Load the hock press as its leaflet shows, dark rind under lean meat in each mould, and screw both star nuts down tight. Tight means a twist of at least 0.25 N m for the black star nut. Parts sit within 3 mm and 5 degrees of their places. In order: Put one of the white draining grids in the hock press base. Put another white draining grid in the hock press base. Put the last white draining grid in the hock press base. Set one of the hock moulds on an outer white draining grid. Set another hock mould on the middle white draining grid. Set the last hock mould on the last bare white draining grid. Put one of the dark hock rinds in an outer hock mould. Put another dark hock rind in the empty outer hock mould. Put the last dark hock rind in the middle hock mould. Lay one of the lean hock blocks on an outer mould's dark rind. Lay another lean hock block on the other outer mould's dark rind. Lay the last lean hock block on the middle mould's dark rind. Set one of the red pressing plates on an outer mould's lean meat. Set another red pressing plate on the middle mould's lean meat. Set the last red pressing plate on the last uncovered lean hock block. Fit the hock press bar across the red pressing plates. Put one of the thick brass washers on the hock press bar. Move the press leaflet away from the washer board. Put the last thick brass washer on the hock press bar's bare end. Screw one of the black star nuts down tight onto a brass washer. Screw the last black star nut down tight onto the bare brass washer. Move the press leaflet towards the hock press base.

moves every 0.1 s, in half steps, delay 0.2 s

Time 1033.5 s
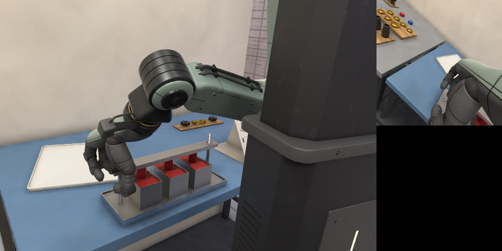C520 R467581371499600500425499566026t522525628i522587631m508553589r487548579e559539408

R500540500e500540500
R500536500e500540500
R500526500e499540499
R500514500e499526499
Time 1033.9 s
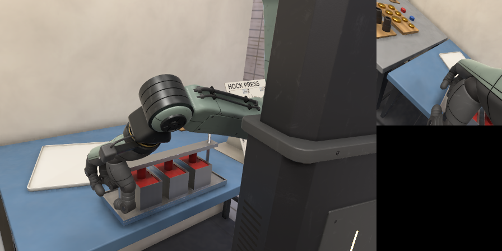C520 R467590372499600500425499566026t522525628i522587631m508553589r487548579e559548408

R500504500
hold
hold
hold
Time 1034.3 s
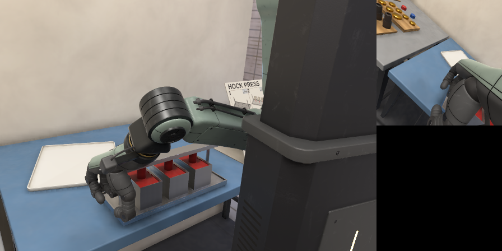C520 R467592371499600500425499566026t522525628i522587631m508553589r487548579e559551408

R500480500t500501500i500499500
R500456503t500502500i500498499
R500436508t501504500i501496499m500500498r500500498
R498424516501502499500t500501500i500499500m500500501r500500501
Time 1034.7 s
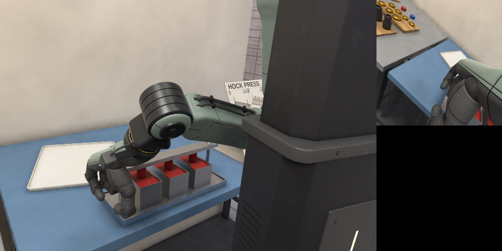C520 R467588372499600500425499566024t522526628i522586630m508553589r487548579e559551407

R496418535503502497500i500501500m500500501r500500501
R494422557506504497500
R494446574506506497500t500499500i500501500
R494470582507506496500
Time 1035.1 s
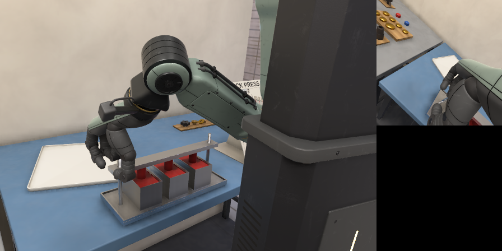C520 R466570380500600502426499567023t522527628i522586630m508553590r487548580e557552402

R492490586507506496500
R494506588509506497500
R495514586509506497500
R495516586509506497500
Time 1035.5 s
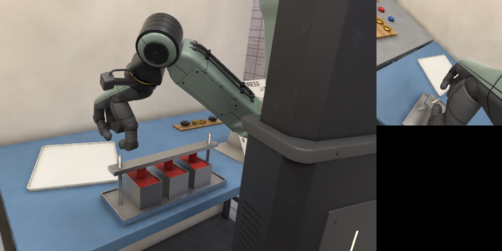C520 R465567398503600505429499570023t522527628i522586630m508553590r487548580e560552395

R495516586509506497500
R498516586509506497500
R498516589509506497500
R499518591509506497500
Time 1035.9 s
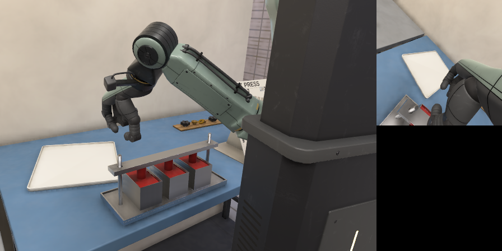C520 R464570418506599509432498573023t522527628i522586630m508553590r487548580e561552387

R501518598509508497500
R502518602510508496500
R505520605510506496500
R509522606510508496500
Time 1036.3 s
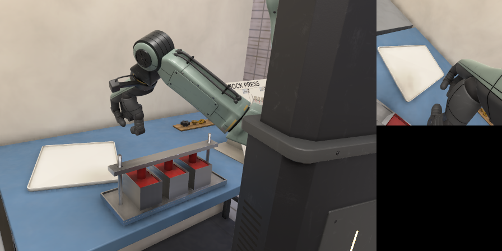C520 R464574439510599514435496576023t522527628i522586630m508553590r487548580e554553382

R513520608510508496500
R516520608510508496500
R518520606510508496500
R522520605510508493500
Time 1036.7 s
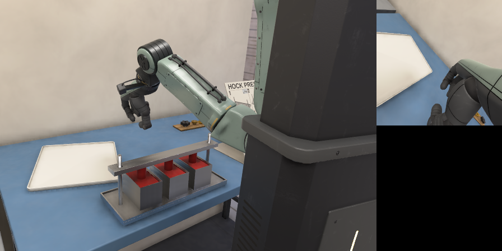C520 R467578463514597518439494579023t522527628i522586630m508553590r487548580e545555383

R525520605510508493500
R529522603510508493500
R533522602509508494500
R535520601509506494500
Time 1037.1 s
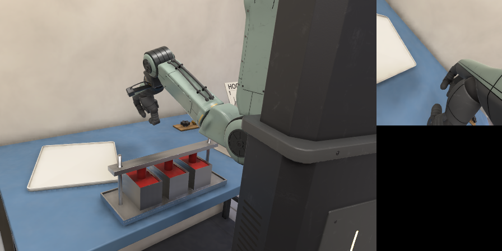C520 R473582486521595523444493582023t522527628i522586630m508553590r487548580e536555389

R539520599510506493500
R540520598509508494500
R543520598509508494500
R547520596509508494500
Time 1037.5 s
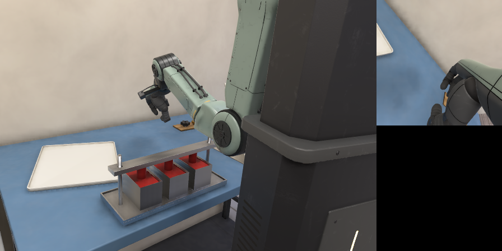C520 R482586508526593526448491585023t522527628i522586630m508553590r487548580e530555399

R552522595509508494500
R553522594509506494500
R553520591507506493500
R555520589507508493500
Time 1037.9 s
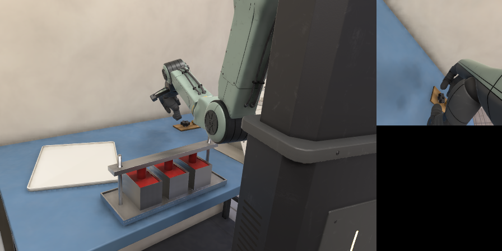C520 R493590530532590529452489587023t522527628i522586630m508553590r487548580e527553411

R556520591507508493500
R559520591507506493500
R560520589509506494500
R560520587509506494500
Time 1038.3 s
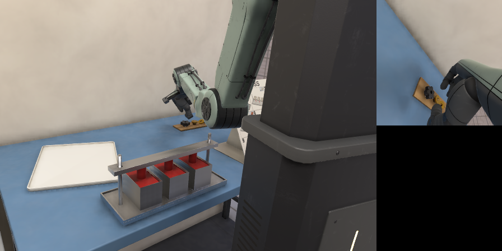C520 R506594550538587530457488589023t522527628i522586630m508553590r487548580e526548425

R557518581507506493500
R552516575506506494500
R542514560504504496500
R529510541506502497500
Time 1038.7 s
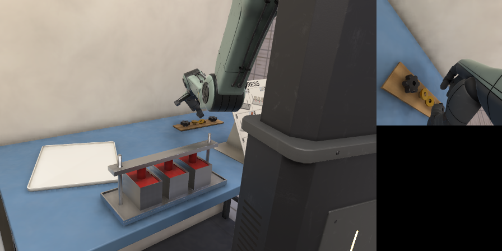C520 R519598568544584532460486591023t522527628i522586630m508553590r487548580e526541440

R514506520
hold
R499500499500500500500
hold
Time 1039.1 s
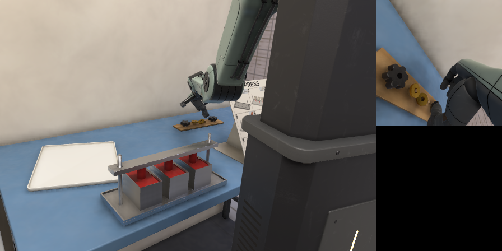C520 R524599574545583533461485591023t522527628i522586630m508553590r487548580e527538445

hold
hold
R500500500
R499500501
R499502501
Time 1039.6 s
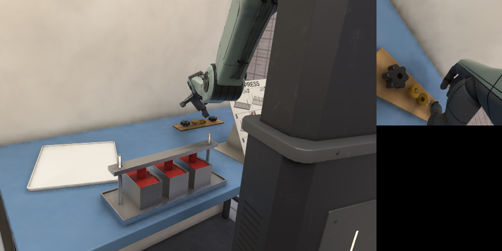C520 R524599574546583533461485591023t522527628i522586630m508553590r487548580e527538445

hold
hold
R500502500
R501518499
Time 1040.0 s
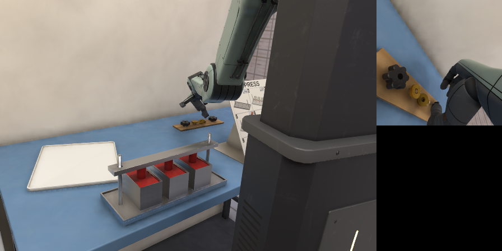C520 R523600574546583533461485591023t522527628i522586630m508553590r487548580e527538446

R501534499
R503538500500502500500
R501534501
R500528500
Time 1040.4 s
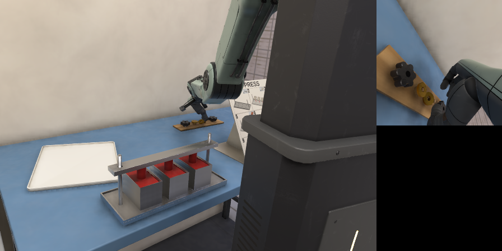C520 R524606574546583533462485591023t522527628i522586630m508553590r487548580e527536448

R499520499
R499510499
hold
hold
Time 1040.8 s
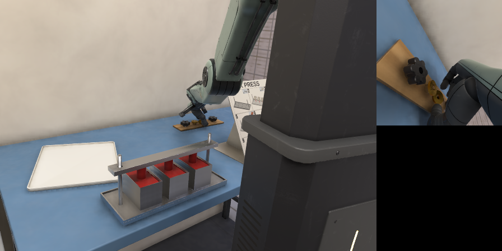C520 R524610574546583533462485591023t522527628i522586630m508553590r487548580e526535449

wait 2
R501482501
R500462500
R500454500
R500460497
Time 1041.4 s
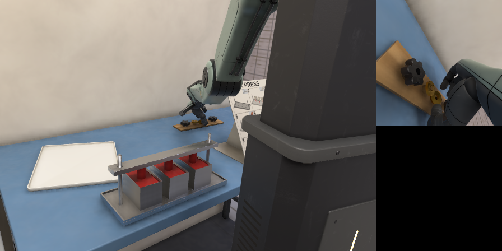C520 R524606574546583533462485591023t522527628i522586630m508553590r487548580e526536448

R500474500
hold
hold
Ri500500501
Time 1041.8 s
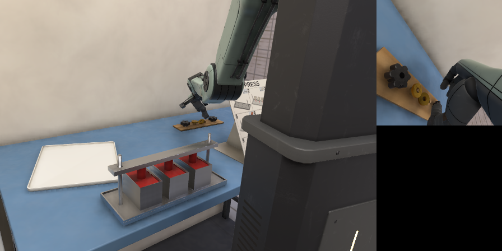C520 R524601574546583533462485591023t522527628i522586630m508553590r487548580e527538446

Rt501498504i500504507m499500505
Rt500488515i501516517m499502524
Rt500475520i503530518m498526549
Rt499467514i507532510m500564552
Rt499473504i506517503m501561533
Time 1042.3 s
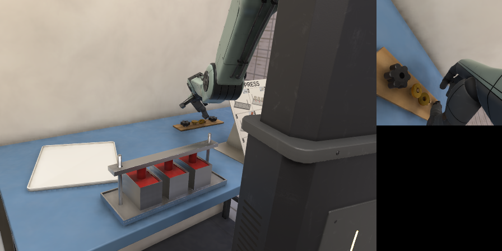C520 R524601574546583533462485591037t523519639i522598644m507552606r487548580e527538446

Rt497485499i505505500m502544510
Ri503503500m501520500
hold
Rt500502501i500499500m501499499
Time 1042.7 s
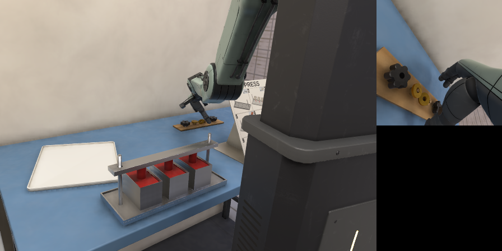C520 R524601574546583533462485591114t520488648i530622650m508619651r487548580e527538446

R499498499499504504500t500505501i500494500m500492499
R496496499496510510500t500509501i500491500m500489500
R492492497493514516500t500511501i500491499m500489500
R489492497490518521500t500509500i500491499m500489500
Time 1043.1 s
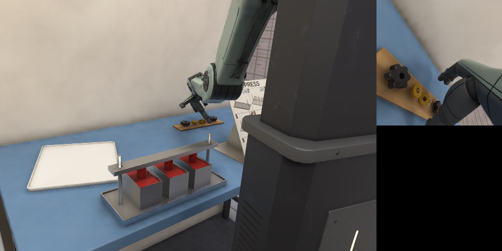C520 R523601574544584531464485592109t519490648i530618651m508619649r487548580e527537447

R487490496489524525500t500506500i500491500m500489500
R486488494487528530500t500504498i500490500m500489500
R486488491488530534500t500503498i500490500m500489500
R486488491491530537500t500506500i500489500m500489500
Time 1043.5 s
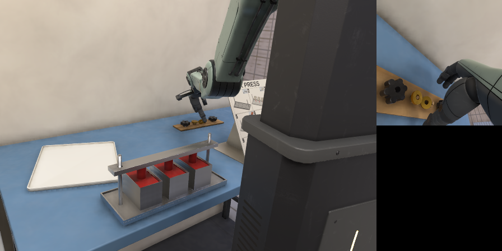C520 R520599572533593518482487598085t519502650i531607650m508605650r487548580e526535450

R487490490494528534500t500508500i500489500m500489500
R489490491497524528500t500510500i500489500m500489500
R492494494498518521500t500511500i500495500m500495500
R493496496498514516500t500511500i500495500m500496500
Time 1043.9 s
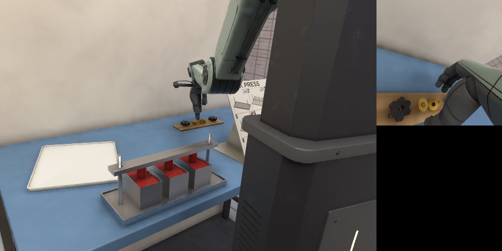C520 R516597570510599508507492599063t519509649i531593650m508591650r487548580e527534450

R497498497500508508500t500511500i500496500
Rt500501500i500499500
Rt501510498i500493499m500494498r500500498
Rt500501500i500499500m501500500r500500499
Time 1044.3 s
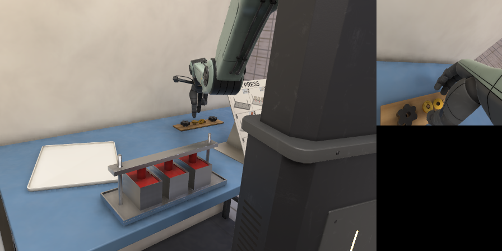C520 R515596569501600507516493598044t519522649i530586650m508585650r487548580e527535450

Rt500504500m500501500r500501500
R500502500t500507500i500498500m500499500r500500499
R500518500t500501500i500501500m500501500r500500501
R499534499499500499500t499500500
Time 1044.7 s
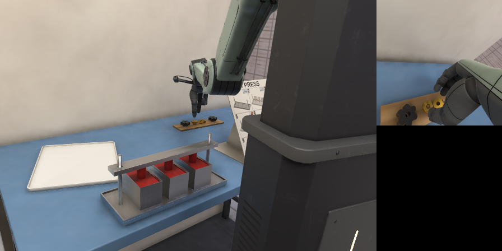C520 R515596569501600507516493598039t520526648i530584650m508584649r487549579e527535450

R499538499t500497501m500502501
R500534500
R500526500
R500518500
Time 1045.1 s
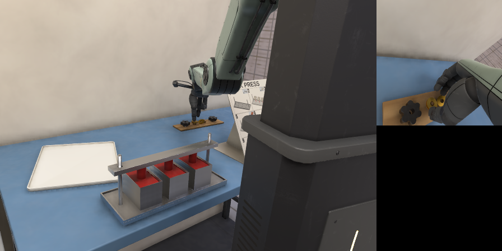C520 R515603569502600506516494598039t519527649i531585650m508585650r487548580e527534451

R501510499
hold
hold
hold
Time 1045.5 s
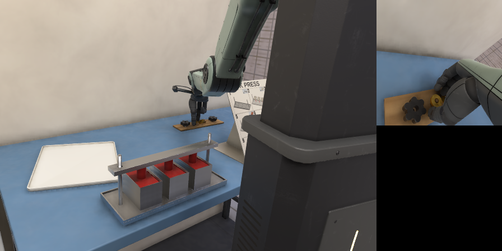C520 R515607569502600506516494598039t520527649i531585650m508585650r487548580e526533452

hold
Rt500506500i500497501m500496500
Rt500507500i500496501m500495500
Rt500507500i500495500m500495500
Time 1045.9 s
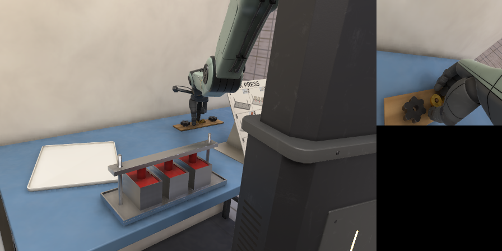C520 R515607569502600506516493598039t520527649i531585650m508585650r487548580e527533452

Rt500501500i500493500m500495500
R499500501i500493499m500495500
Ri500494500m500495500
Ri500494500m500495500
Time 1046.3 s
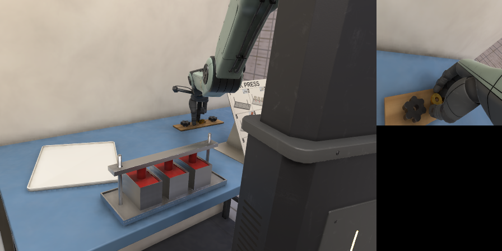C520 R515607569502600506516494598027t520531649i531578650m508578650r487548580e526533452

Rt500501499i500495500m500495500
Ri500499499m500494499
Rt500506499i500497499m500499499
Rt501512498i499495499m500498499r500500498
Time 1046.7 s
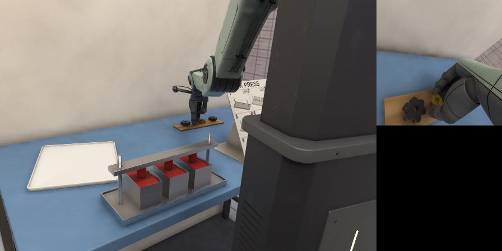C520 R515607569502600506516493598023t520530649i531572651m508572650r487548580e526533452

Rt501517497i499493498m500496498r500500496
Rt501513497
Rr500500496
R500498500r500500497
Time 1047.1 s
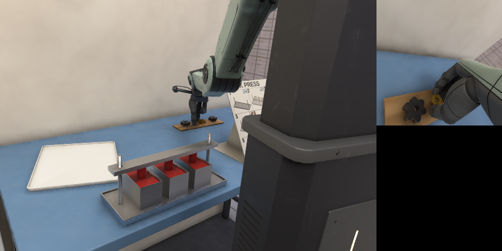C520 R515607569502600506516494598021t519532649i531572650m509573650r487548577e526533452

R500496500r500500497
R500486497m499495498r500501497
R500472494
R496462482500498500500r500501497
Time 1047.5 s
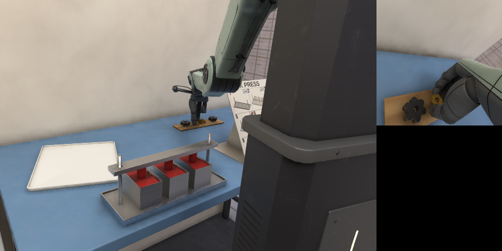C520 R515606569502600506516494598021t519532649i531572650m509572650r487549573e527534451

R490458462499496501500
R488458442500494500500t502514497i498492498m500494498r500501497
R485460428500492500500t502515496i498491497m500494497
R482462419499492501500t502516496r500501498
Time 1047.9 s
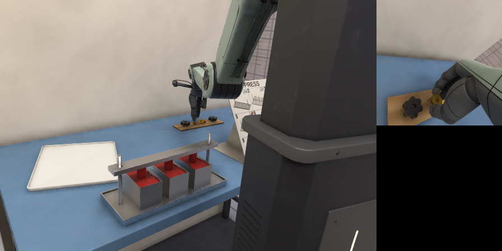C520 R513598563501600507514493599021t519532649i531572650m508572650r487550570e527540442

R481460415497490500500r500501499
R481460409497490500500
R481460407497490500500
R479460405497490500500
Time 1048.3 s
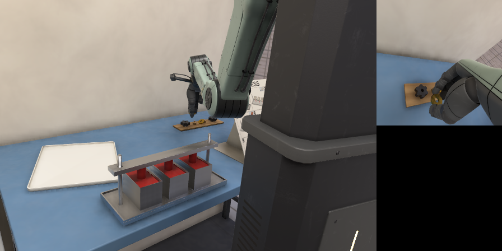C520 R509588545501600507508493599020t519532649i531572650m508572649r487551568e529549425

R478458407497490500500
R478458407497490500500
R481460407497490500500
R481460407497490500500
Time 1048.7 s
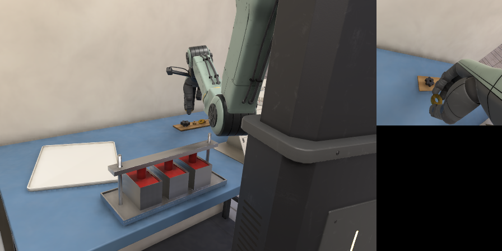C520 R505579524500600507500493600020t519532649i531572650m508572649r487551568e531553409

R481460407497490500500
R479460405497490500500
R478460407497488500500
R479460408497488500500
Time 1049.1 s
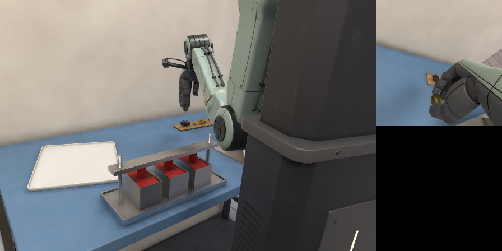C520 R501570503500600507493493599020t519532649i531572650m508572649r487551568e534555396

R479460408497490500500
R481460412499492501500
R483468426497492500500
R488478445497494500500
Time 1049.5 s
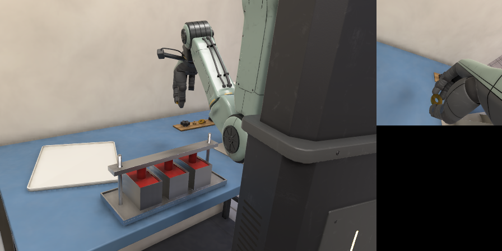C520 R496561482500600507485493599020t519532649i531572650m508572649r487551568e538555385

R493488473497496500500
hold
Rt502514497m500496499
Rt502511498i499493498m500497499
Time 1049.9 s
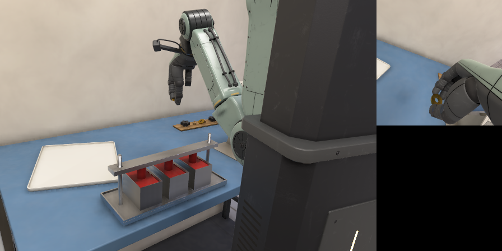C520 R494556472499600507481493598020t520532649i531572650m508572649r487551568e540555383

R501498499
R501488499e500488500
R500472500t501512497e501472499
R499460501e500460500
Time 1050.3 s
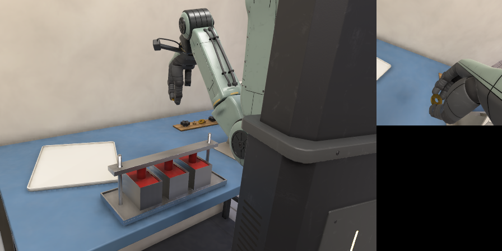C520 R494556472499600506481494598021t520532649i531572650m508572650r487551568e540554383

R500460500e501458499
R500470500e503466497
R500484500e503482497
Re501496499
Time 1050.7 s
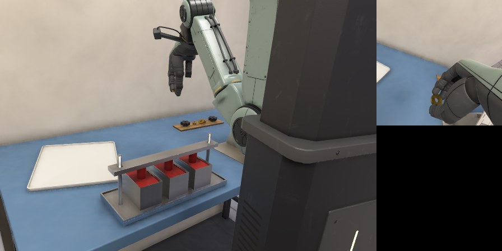C520 R494548473499600506481494598021t520532649i531573650m508572650r487551568e540546383

hold
hold
hold
hold
B500500494
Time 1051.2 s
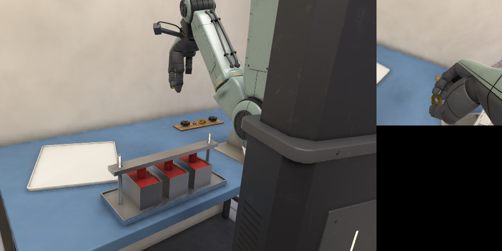C520 R494547473499600506481494598021t520532649i531573650m508572650r487551568e540545383

B500500486
B500500477
B500500469
R503500500 B500500462
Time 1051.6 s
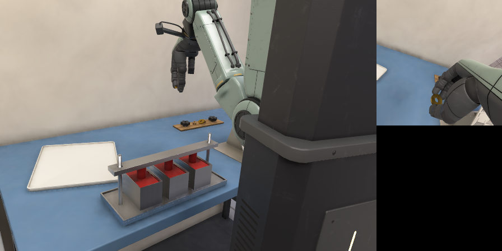C520 R498547475500600506485494599021t520532649i531573650m508572650r487551568e540545383

B500500455
B500500449
B500500445
B500500441
